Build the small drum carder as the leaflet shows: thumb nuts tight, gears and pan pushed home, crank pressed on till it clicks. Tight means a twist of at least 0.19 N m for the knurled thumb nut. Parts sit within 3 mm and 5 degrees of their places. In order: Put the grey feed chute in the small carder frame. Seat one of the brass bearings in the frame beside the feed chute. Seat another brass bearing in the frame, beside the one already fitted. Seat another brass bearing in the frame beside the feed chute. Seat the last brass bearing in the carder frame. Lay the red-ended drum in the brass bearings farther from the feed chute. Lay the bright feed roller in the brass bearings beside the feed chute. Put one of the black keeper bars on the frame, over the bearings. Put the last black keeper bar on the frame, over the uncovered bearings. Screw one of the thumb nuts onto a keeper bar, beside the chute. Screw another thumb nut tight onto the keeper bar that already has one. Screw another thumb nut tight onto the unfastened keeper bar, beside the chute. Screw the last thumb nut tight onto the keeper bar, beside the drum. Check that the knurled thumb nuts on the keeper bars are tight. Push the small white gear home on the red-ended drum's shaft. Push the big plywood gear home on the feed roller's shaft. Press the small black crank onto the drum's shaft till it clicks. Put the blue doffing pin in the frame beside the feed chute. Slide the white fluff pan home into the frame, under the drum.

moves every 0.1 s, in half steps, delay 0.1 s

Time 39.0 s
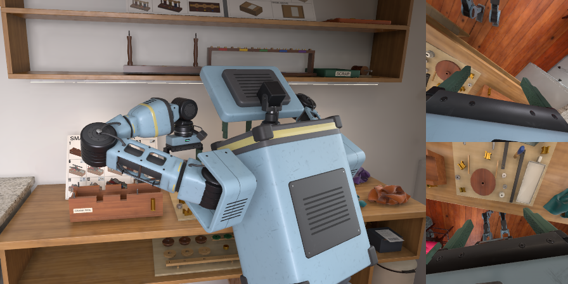C514 R527583608500600500581500559110e596554630 L478599540500600500420500440110e425563489

hold
B501498496
B502495485
B504489471
B507484457
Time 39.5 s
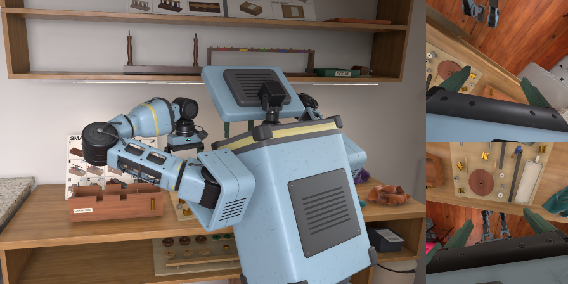C514 R531583609500600501582500557110e599554630 L480599544500600501418500443110e425563492

B508479445
B509476436
B510474431
B510473428
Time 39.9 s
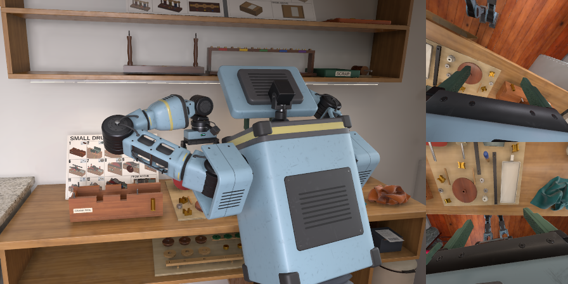C514 R555583622500600500591500541110e624554631 L494599566500600500409500458110e430563522

B510473429
B509475434
B508478440
B507482450
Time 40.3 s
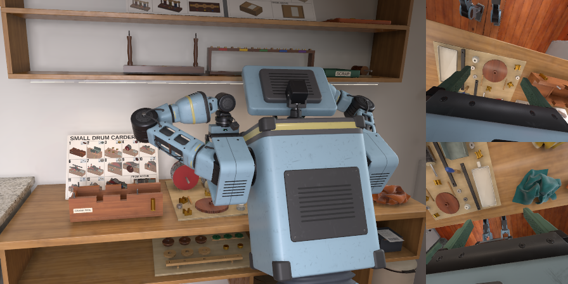C514 R584583631500600500597500524110e656554625 L513599588500600500403500476110e443563560

B506486462
B504491476
hold
hold
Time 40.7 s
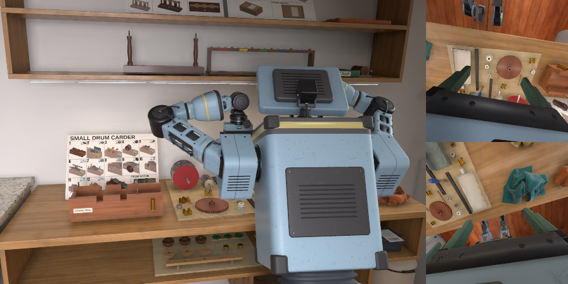C514 R603583633499600500599501511110e674554618 L527599599500600500401500488110e455563580

hold
hold
hold
hold
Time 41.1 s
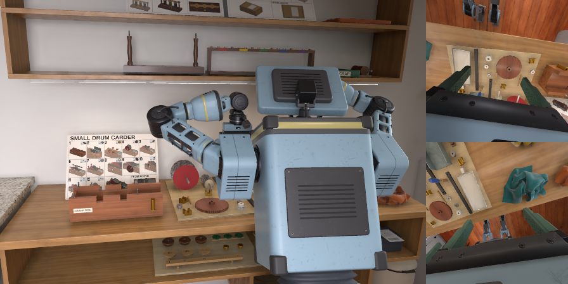C514 R602583633500600500599500512110e674554618 L526599599500600501401500488110e455563580

hold
hold
R515512495e520496489 L500508522
R534524492e540498481 L504518549500498500500
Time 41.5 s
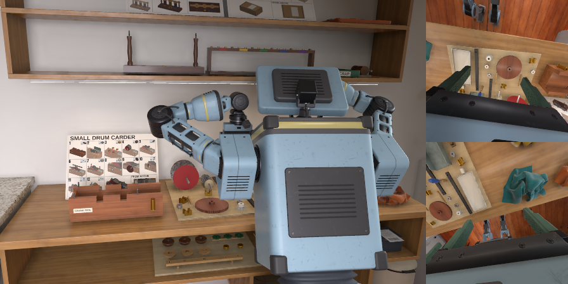C514 R602583633500600500599500512110e674554618 L527599599500600501401500488110e455563580

R549534488e552510479 L507530574
R556540483e563522476 L508536595
R560542484 L508540607
R558542484 L507544613502498500500
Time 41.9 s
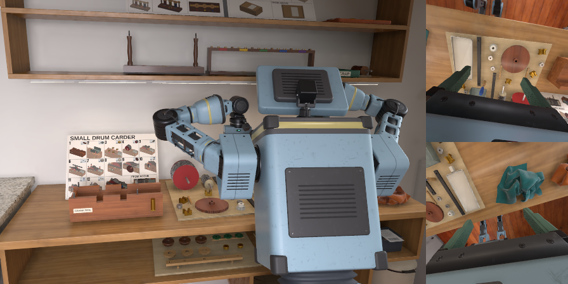C514 R614591630500600501599500511110e685556614 L528606617500600500401500487110e458567586

R547534488 L508544615
R532524491 L508544615e543518544
R517512495 L507544615e551514545
L506544617502498500500
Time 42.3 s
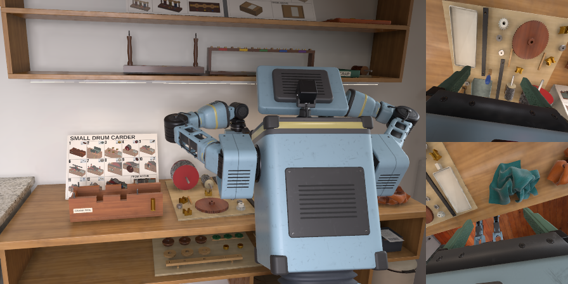C514 R622597628500600501599500512110e695562609 L530614639500600500401500486110e467573597

L508548615
R500500500 L509550613
L507554611502498500500
L508560605
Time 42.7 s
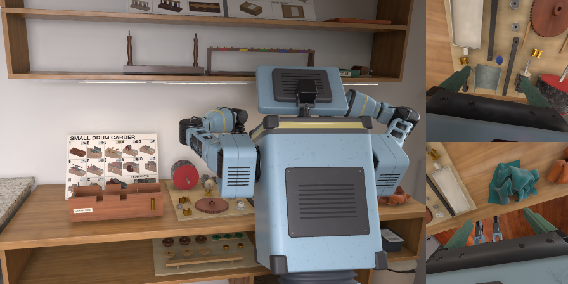C514 R623598627500600500599500512110e696563609 L531625667500600499401500485110e481578607

L507564588e583528535
L505566576502498500500e583528526
L504560558
L504554537502498502500
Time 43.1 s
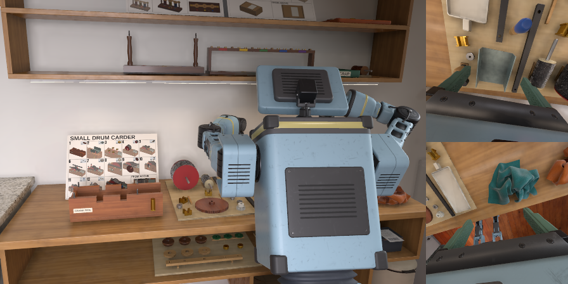C514 R623598627500600500599500512110e696562609 L532640685501600499401500483110e499585615

L503534521504498501500
L501516508502498500500
hold
hold
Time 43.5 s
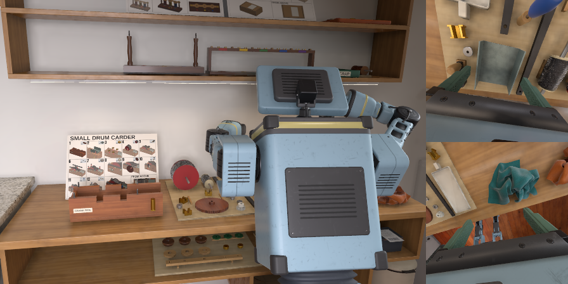C514 R623598627500600500599500512110e696562609 L533646689500600499402500482110e508590616

hold
L500510502502498500500
L500522502502496498500
L498526502
L498520502
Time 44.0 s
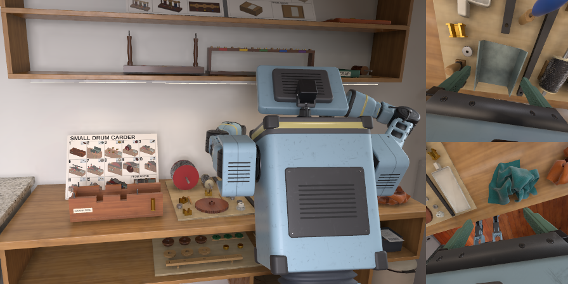C514 R623598627500600500599500512110e696563609 L533648689500600500402500480110e507591616

L502512500
hold
hold
L498500500500500500479
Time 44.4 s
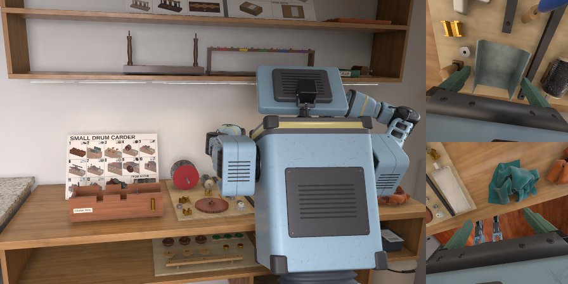C514 R623598627500600500599500512110e696563609 L533651689500600501402501480110e508593616

hold
L500500500
hold
hold
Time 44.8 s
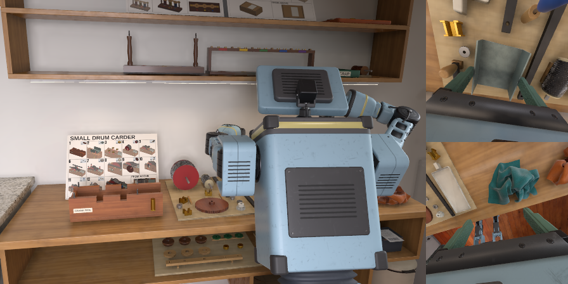C514 R623598627500600500599500512110e696563609 L532651689500600501402501480097e507593616

hold
L500476500500502500500
L494448497500508500500
L481420491500518500500
L465408482500528500500
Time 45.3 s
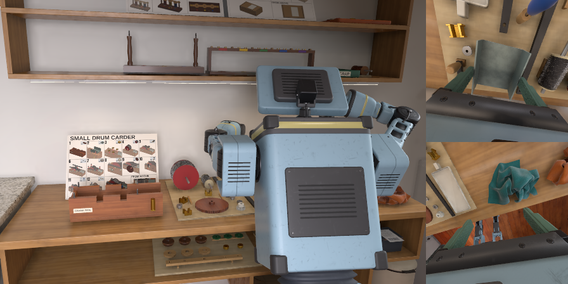C514 R623598627500600500599500512110e696563609 L532644689500600501401500485097e506590616

L444408470500534500500e428448481
L428418461498538502500e418454470
L415432453498542500500e411466464
L410440448498542500500e407470451
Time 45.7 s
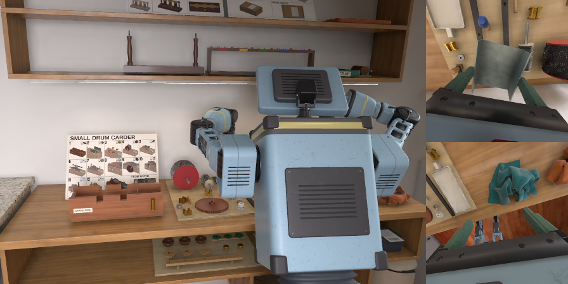C514 R623598627500600500599500512110e696563609 L519625682500600501401500512097e491580612

L405452441498542500500
L405458439498542500500
L406466435498542500500
L408470431500542500500
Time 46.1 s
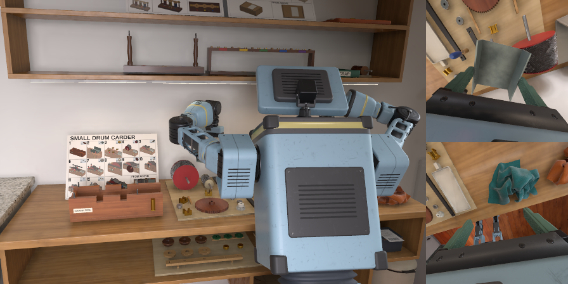C514 R623598627500600500599500512110e696563609 L500616670500600501408500539097e471575601

L408478423498542500500e422496422
L413482418498542500500
L415490414498540502500
L418498413500536502500
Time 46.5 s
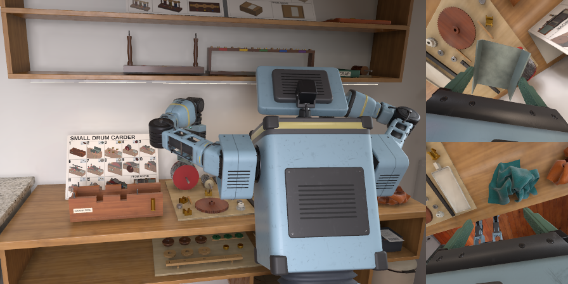C514 R623598627500600500599500512110e696563609 L481611654501600500425500567097e454575584

L418504411500532500500
L418508413498530500500
L420510413498528500500
L418512413498528500500
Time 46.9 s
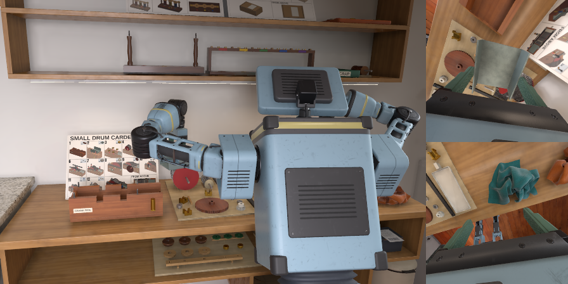C514 R623598627500600500599500512110e696563609 L460612632500600500447500585097e442579564

L417514415500526500500
L417516415500526500500
L424518422498524500500
L431520431498522502500
